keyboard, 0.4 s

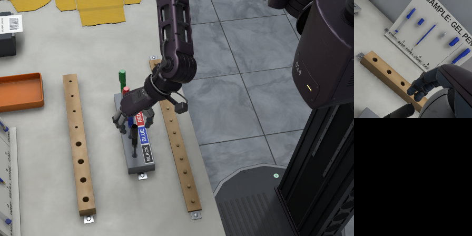R -41 985 716, 0 100 -1, -98 -1 -22, 45, tips 12 10 104, 20 68 105, 5 68 106, -8 34 55, -17 32 50. Base. Camera 1146, 5 80 60, 100 -6 0

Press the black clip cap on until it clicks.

> r25
